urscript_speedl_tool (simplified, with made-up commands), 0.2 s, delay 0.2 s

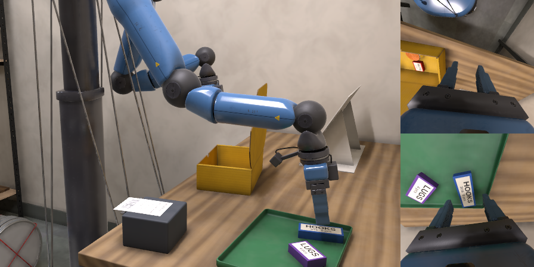R 285 388 883, 19 98 -5, 25 0 97, 69. L 57 291 1531, 17 98 -4, 28 -1 96, 44. Base. Camera 454, 0 23 97, 100 -1 0

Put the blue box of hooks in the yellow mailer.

right: speedl(in_tool([0.012, 0.004, 0.059, 0.00, 0.00, 0.00]), a=5)
right: rq_move(75)
left: speedl(in_tool([0.000, 0.000, 0.000, 0.00, 0.00, 0.00]), a=5)
left: rq_move(137)
set_base([0.000, 0.000, 0.00])
